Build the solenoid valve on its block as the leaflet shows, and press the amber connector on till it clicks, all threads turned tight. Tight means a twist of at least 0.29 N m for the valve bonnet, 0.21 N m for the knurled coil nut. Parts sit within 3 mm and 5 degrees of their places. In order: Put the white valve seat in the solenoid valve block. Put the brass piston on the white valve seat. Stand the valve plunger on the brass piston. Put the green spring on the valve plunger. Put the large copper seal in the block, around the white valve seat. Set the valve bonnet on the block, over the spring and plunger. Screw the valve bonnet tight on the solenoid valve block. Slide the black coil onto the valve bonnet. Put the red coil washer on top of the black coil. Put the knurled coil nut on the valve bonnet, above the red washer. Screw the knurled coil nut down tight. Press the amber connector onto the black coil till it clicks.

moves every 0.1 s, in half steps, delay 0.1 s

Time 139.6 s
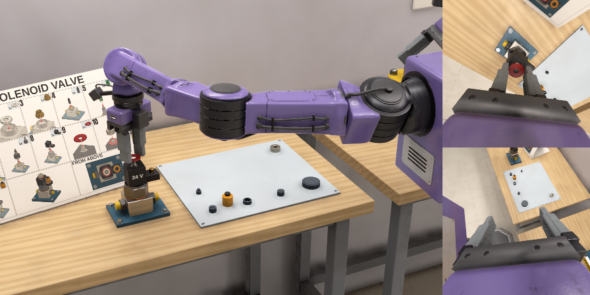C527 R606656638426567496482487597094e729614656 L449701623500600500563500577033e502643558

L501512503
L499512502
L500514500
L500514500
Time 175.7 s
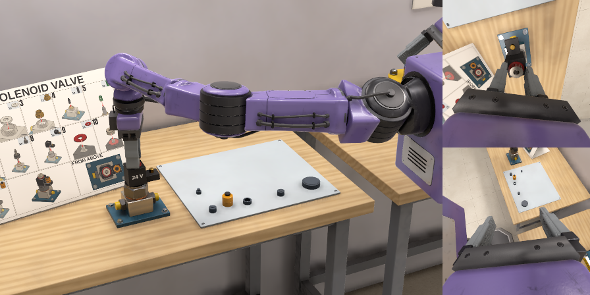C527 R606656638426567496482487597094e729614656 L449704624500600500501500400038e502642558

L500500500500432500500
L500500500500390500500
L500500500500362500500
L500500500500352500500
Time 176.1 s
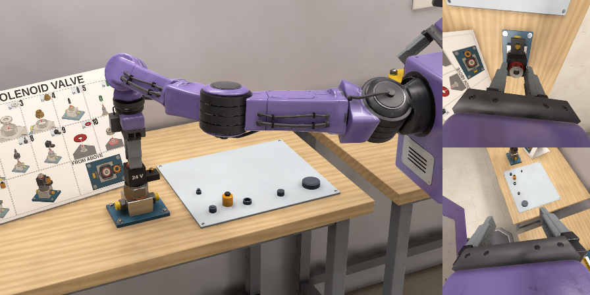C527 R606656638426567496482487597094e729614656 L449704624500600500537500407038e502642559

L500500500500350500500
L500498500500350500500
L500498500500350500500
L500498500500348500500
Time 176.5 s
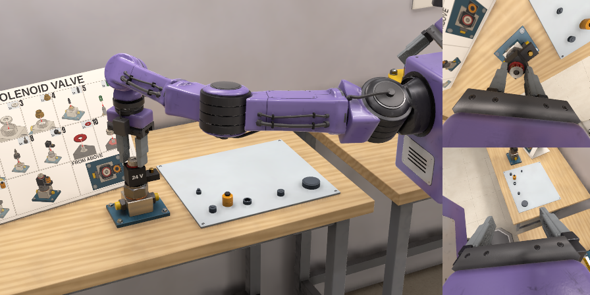C527 R606656638426567496482487597094e729614656 L449704624500600500593500463038e502642559

L500500500500348500500
L500500500500348500500
L500500500500350500500e500508496
L500500500500350500500
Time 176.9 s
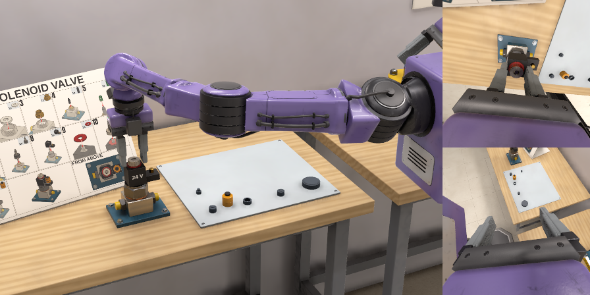C527 R606656638426567496482487597094e729614656 L449704624500600500590500543038e502642559

L501500498500350500500
L501500498500348500500
L500500500500348500500
L502500501500348500500
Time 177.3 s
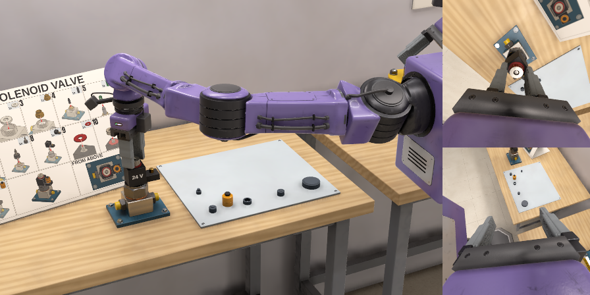C527 R606656638426567496482487597094e729614656 L449704623500600500531500595038e502643558

L502500501500350500500
L502500501500350500500
L500500500500350500500
L500498500500348500500
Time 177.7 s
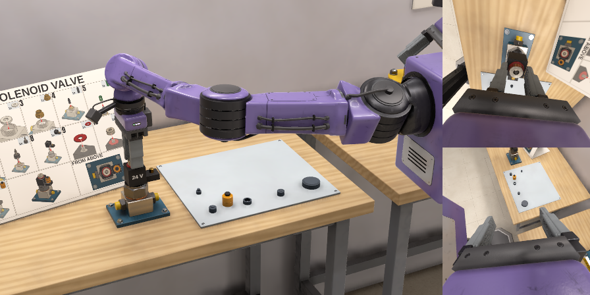C527 R606656638426567496482487597094e729614656 L449704624500600500451500587038e502643558

L500498500500348500500
L500498500501348498500
L500500500501348498500
L500500500501348498500
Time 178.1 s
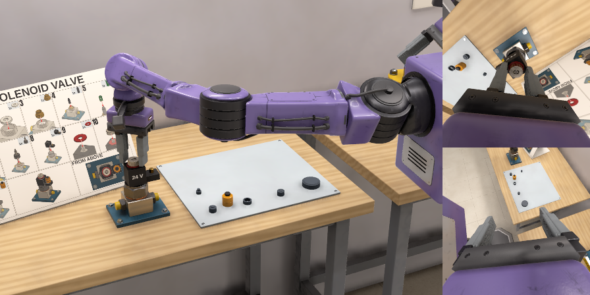C527 R606656638426567496482487597094e729614656 L449704624500600500403500524038e502643558

L500500500500350500500
L500500500500374500500
L500500500500418500500
hold
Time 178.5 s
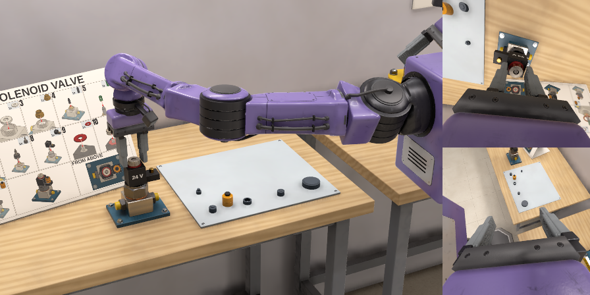C527 R606656638426567496482487597094e729614656 L449704624500600500416500446038e502643558

hold
hold
hold
L502500501500500500462
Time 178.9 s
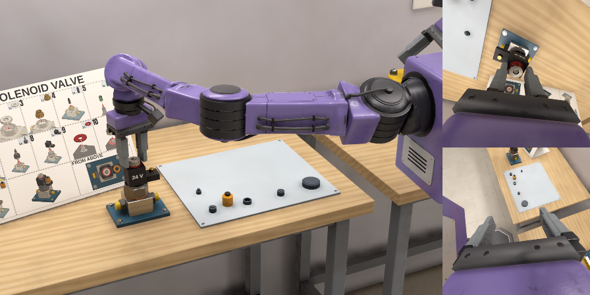C527 R606656638426567496482487597094e729614656 L449704624500600500420500441038e502643558

hold
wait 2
L500500500500508500500
L500500500500546500500
L500500500500592500500
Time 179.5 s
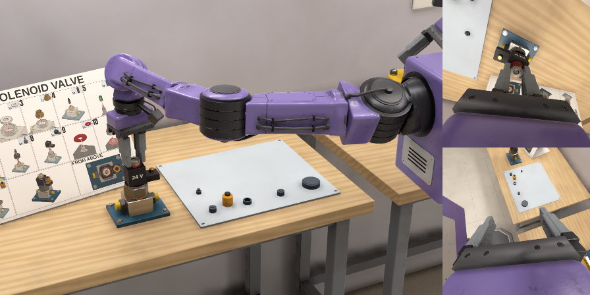C527 R606656638426567496482487597094e729614656 L449704624500600500419500441027e502643558

L500500500500628500500
L500500500500644500500
L500500500500650500500
L500500500500652500500
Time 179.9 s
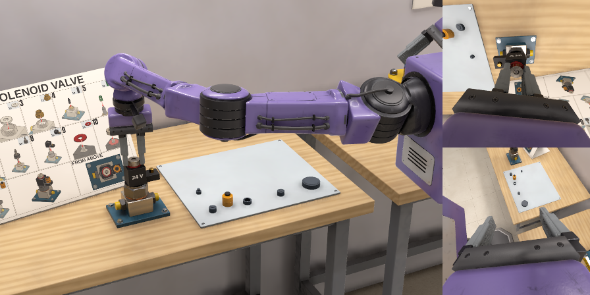C527 R606656638426567496482487597094e729614656 L449704624500600500400500493027e502643558

L500500500500654500500
L500500500500654500500
L498500499500654500500
L498500499500654500500
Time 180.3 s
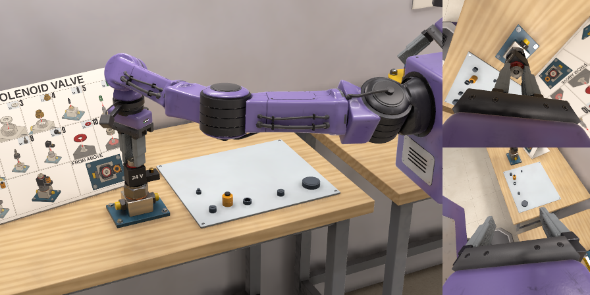C527 R606656638426567496482487597094e729614656 L449704624500600500435500576027e502643559

L498500499500654500500e500506496
L498500499502654501500
L498500499502654501500
L498500499502654501500
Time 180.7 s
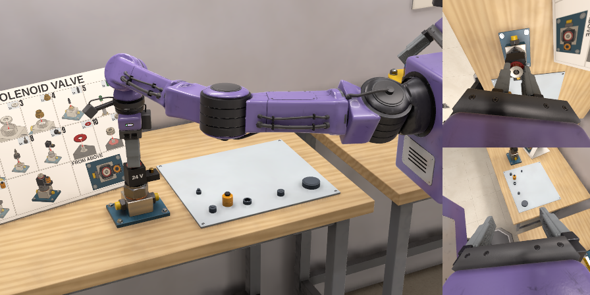C527 R606656638426567496482487597094e729614656 L449704623500600500503500600027e502643559

L497500501502654501500
L499500502502654501500
L499500502502654501500
L499500502502654501500
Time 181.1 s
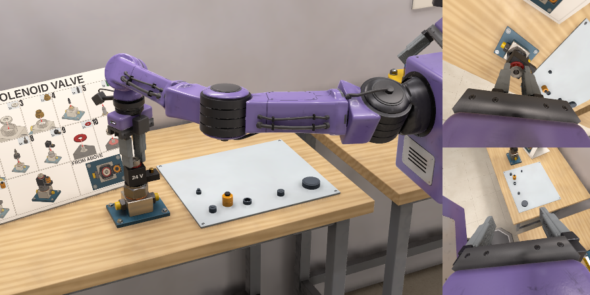C527 R606656638426567496482486597094e729614656 L449704623500600499576500565027e502643559

L499500502500654500500
L499500502500652500500
L499500502500652500500
L500500500500652500500
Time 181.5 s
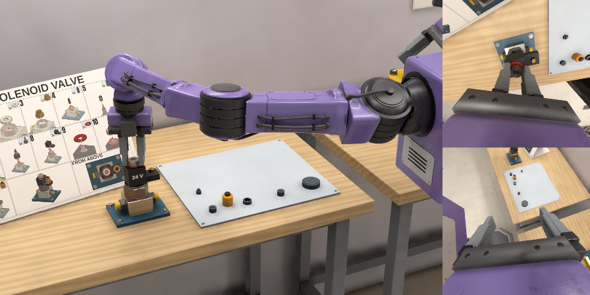C527 R606656638426567496482486597094e729614656 L449704623500600500599500488027e502643558

L500500500500642500500
L500500500500626500500
L500500500500606500500
L500500500500588500500
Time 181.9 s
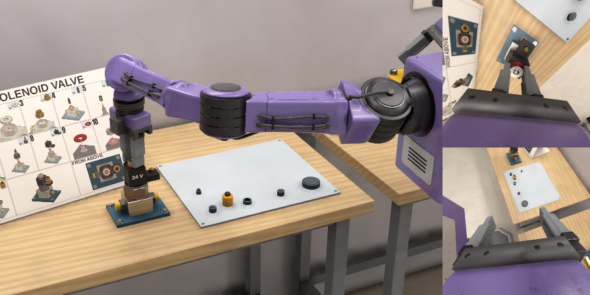C527 R606656638426567496482487597094e729614656 L449704623500600500562500421027e502642558

L500500500500560500500
hold
hold
hold
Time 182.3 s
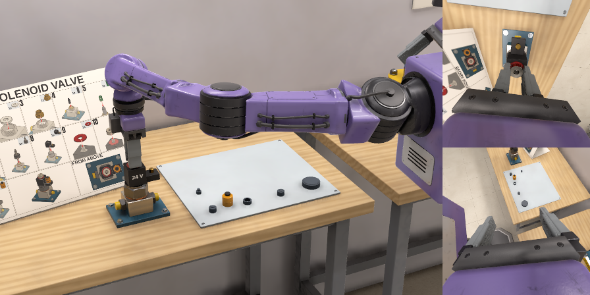C527 R606656638426567496482487597094e729614656 L449704623500600500529500404026e502642558

hold
hold
L502500501500504500512
hold
hold
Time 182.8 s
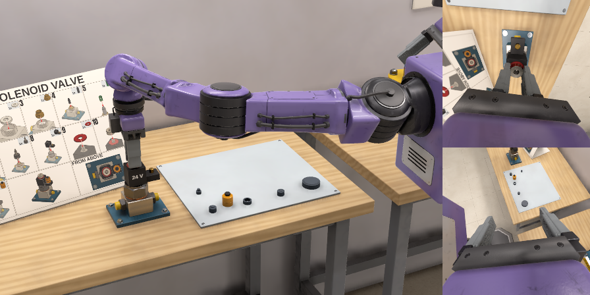C527 R606656638426567496482487597094e729614656 L449704623500600500527500404032e502642558

hold
L500490500
L500474500
L510462502503496503500
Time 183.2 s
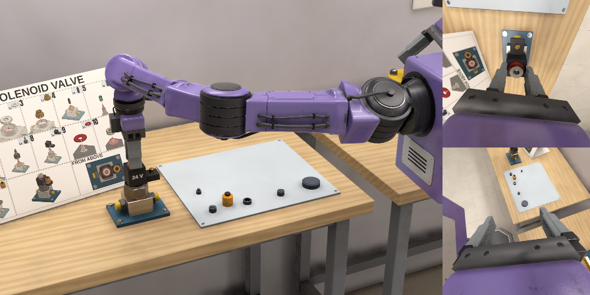C527 R606656638426567496482487597094e729614656 L449704624500600500526500403038e502642558

L525460503506492511500
L551472507515484523500
L577490513526472536500
L600508518535462542500
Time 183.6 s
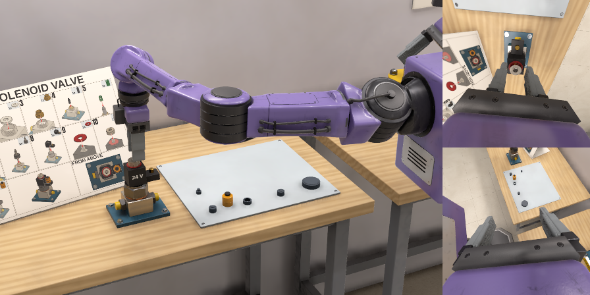C527 R606656638426567496482487598094e729614656 L452699624495600503529504404038e503644553

L617524521538456539500e538584403
L627536521533454524500e533556427
L635550517522454504500e520532465
L635558513507454481500
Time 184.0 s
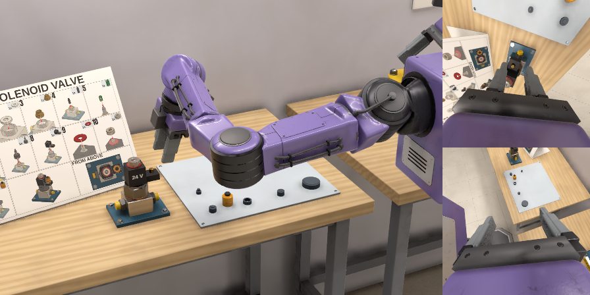C527 R606656637426567496482487597094e729614656 L469702627472595517546528416038e508657537

L633560508493454463500
L623560504484458453500
L611556501479462451500
L591552499478472459500
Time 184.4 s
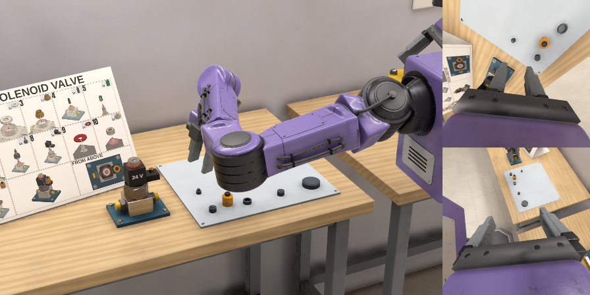C527 R606656638426567496482487597094e729614656 L492712629484598510570519432038e507656540

L567550499484480470500
L541544499490490483500
L522536500
L509524499
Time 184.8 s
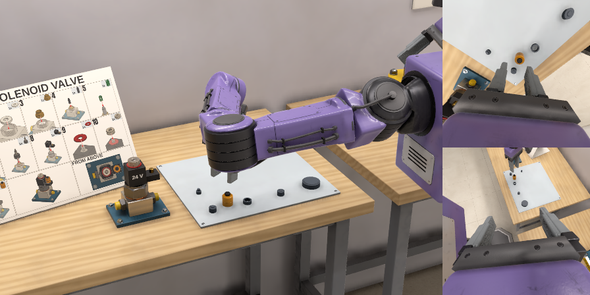C527 R606656638426567496482487598094e729614656 L502719629498600501579502439038e505652545

hold
L500506500501500498500
L500502500
hold
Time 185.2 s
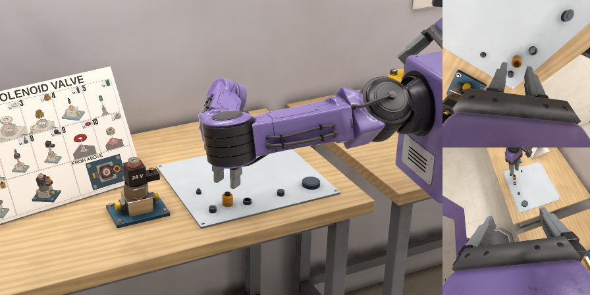C527 R606656638426567496482486597094e729614656 L503722629500600500579500439038e504651546

hold
hold
hold
L502514501500500500483
L503526499
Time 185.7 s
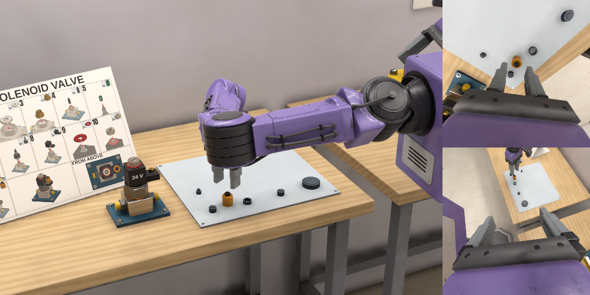C527 R606656638426567496482487597094e729614656 L503722629500600500579500439038e504651546

L503536499
L500536500
L500530500
L500522500
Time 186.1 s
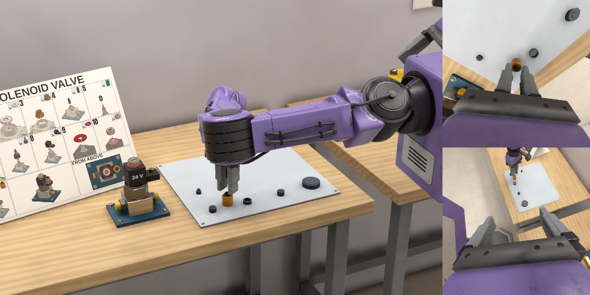C527 R606656638426567496482487597094e729614656 L503727628500600500579500439021e504650547

hold
hold
L500502500
hold
hold
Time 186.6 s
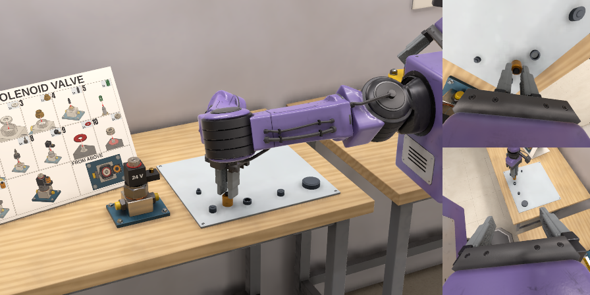C527 R606656638426567496482486597094e729614656 L503730628500600500579500439021e504650548

hold
L500500500500500500479
hold
hold
hold
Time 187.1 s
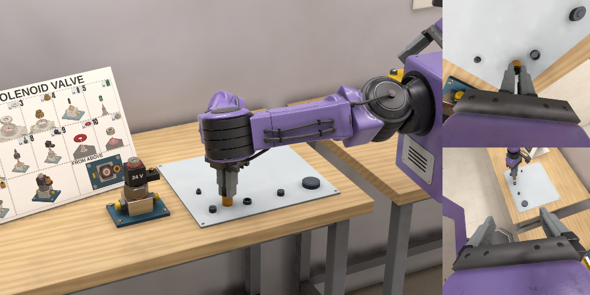C527 R606656638426567496482487597094e729614656 L503730628500600500579500439012e504650548

L500490500
L500474500
L487456499
L468442498
L440432500500498500500
